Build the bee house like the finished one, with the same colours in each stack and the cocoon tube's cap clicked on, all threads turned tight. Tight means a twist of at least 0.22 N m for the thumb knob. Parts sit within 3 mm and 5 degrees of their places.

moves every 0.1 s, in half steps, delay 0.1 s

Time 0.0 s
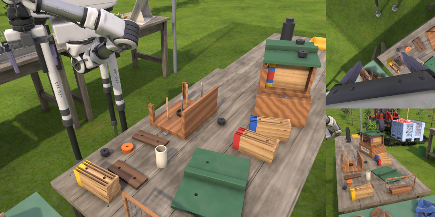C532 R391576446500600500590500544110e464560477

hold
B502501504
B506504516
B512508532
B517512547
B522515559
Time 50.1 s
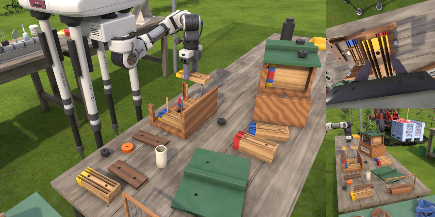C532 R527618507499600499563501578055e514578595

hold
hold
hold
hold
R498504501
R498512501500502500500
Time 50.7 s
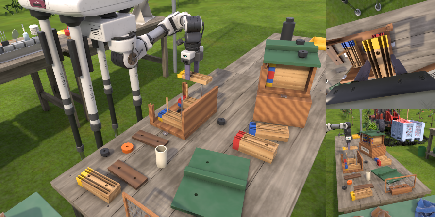C532 R528620509500600500563500577055e514579597

R498520501
R500526500
R500536500
R500546500
R500556500
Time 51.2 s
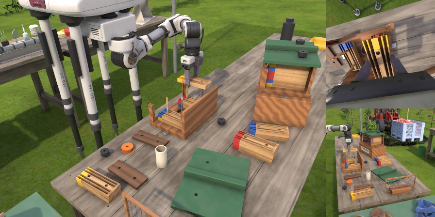C532 R528627509499600500564500577055e514582598

R500566500
R500578500
R500582500
R500568500
R499546498
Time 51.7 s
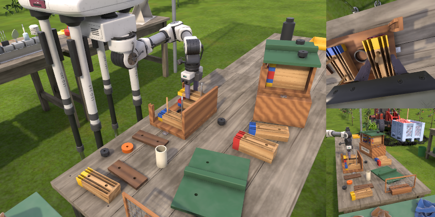C532 R528646510499600500564500577055e515591599

R500524500
R500508500
hold
hold
R500500500500500500513
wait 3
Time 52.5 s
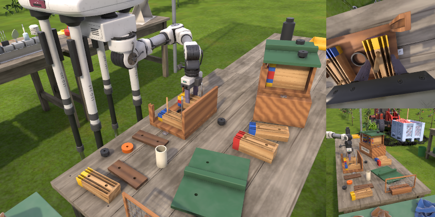C532 R528650509499600500564501577055e515594599

hold
hold
R500484500
R500458500
R500426500
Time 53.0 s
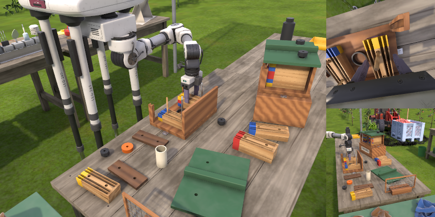C532 R528650509499600500564500577068e515594599

R500402500
R508394489e502438481
R521400467
R537424441500498500508
R551456418
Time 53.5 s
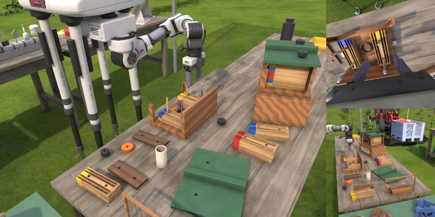C532 R531624505500600500564501577068e516581595

R560488405
R562512401
R561528402500498500500
R560538405
R561542407499498498500
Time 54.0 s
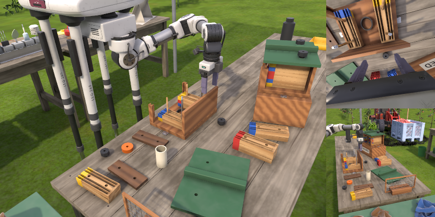C532 R544623484499600500563501578076e530577572

R562544406
R561544404499498498500
R560544405
R561544407499498498500
R561544407
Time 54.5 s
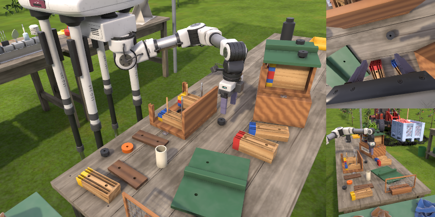C532 R560635458499600501562500579076e538583547

R561544407499498498500
R561544407499498498500
R553538419
R539530440
R525520465
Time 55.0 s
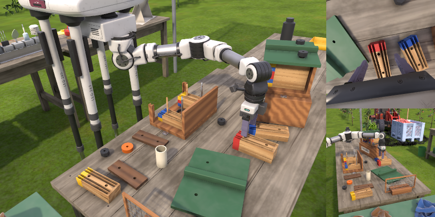C532 R575644436499600500561500580076e538589520

hold
hold
hold
R500500500
R502512499
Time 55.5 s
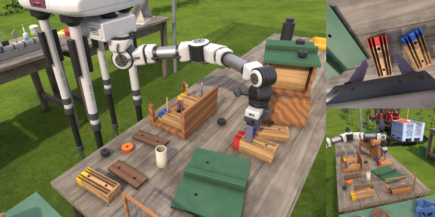C532 R577646433500600500561500580076e537591514

R502530499500502500500
R502544499
R500544500500502500500
R500532500
R501516502
